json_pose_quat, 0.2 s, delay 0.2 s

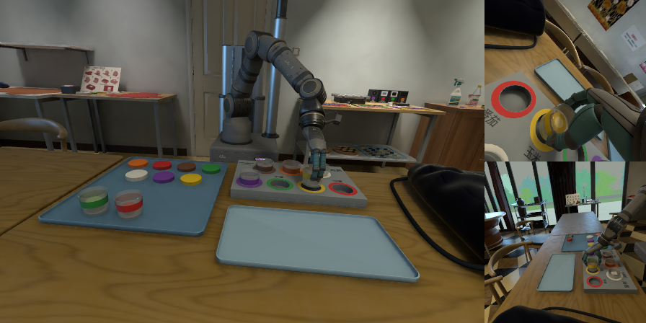R 516 249 67, 0 -1 -100, 100 -2 0, 45, tips 13 9 104, 20 67 105, 6 67 105. Base. Camera 1076 102 299, -93 -6 -36, -9 100 4
{"arm": {"position": [0.516, 0.249, 0.067], "rotation": [0.002, 0.714, 0.700, -0.002], "gripper": 0.045, "thumb": [0.013, 0.009, 0.104], "index": [0.020, 0.067, 0.105], "middle": [0.006, 0.067, 0.105]}, "base": [0.000, 0.000, 0.000]}

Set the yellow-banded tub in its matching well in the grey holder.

{"arm": {"position": [0.517, 0.249, 0.062], "rotation": [0.002, 0.714, 0.700, -0.001], "gripper": 0.030, "thumb": [0.013, 0.020, 0.103], "index": [0.020, 0.062, 0.105], "middle": [0.006, 0.060, 0.104]}}
